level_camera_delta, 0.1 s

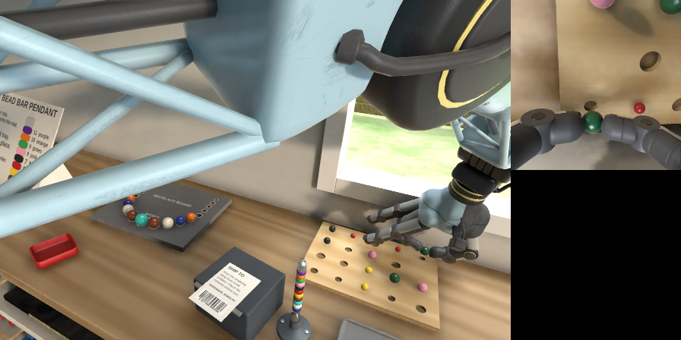R 381 446 529, -4 97 25, -90 -14 41, 13, tips 0 -22 158, 30 113 167, 0 15 160, -30 117 164. Camera 480, 2 44 90, 100 -3 0

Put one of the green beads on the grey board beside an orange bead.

R500481500500500500487t500502499i500504497m500498499r500500500
